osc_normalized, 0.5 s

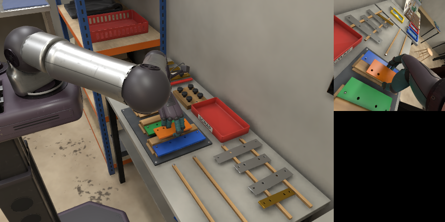R 427 -94 921, 1 9 -100, 1 -100 -9, 45, tips 15 16 124, 23 77 125, 6 77 125, -11 43 56, -22 42 51. Base. Camera 76 -731 1552, 36 71 -61, 89 -46 0

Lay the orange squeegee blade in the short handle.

[0.030, 0.729, -0.007, 0.043, 0.003, -0.017, 0.36, 0.000, 0.000, 0.000, 0.000, 0.000, 0.000, 0.000, 0.000, 0.000, 0.000, 0.000, 0.000, 0.000, 0.000, 0.000, 0.000, 0.000, 0.000]
